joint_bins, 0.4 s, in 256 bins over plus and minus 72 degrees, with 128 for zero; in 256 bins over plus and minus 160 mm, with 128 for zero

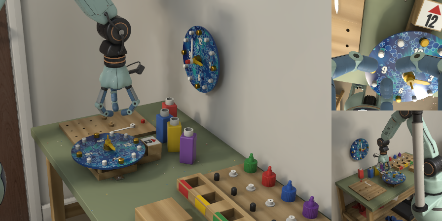R joints -2 19 118 -1 35 108, 409 10 127, 0 0 -100, -28 -96 0, 26, tips 0 -21 133, 18 11 132, -18 10 132. Torso joints 278. Base. Camera -145 -1325 779, 43 81 -41, 88 -47 1

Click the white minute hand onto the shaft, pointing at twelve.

123 133 120 127 131 79 48 128 128 128 128 128 128 128 128 128 128 128 128 128
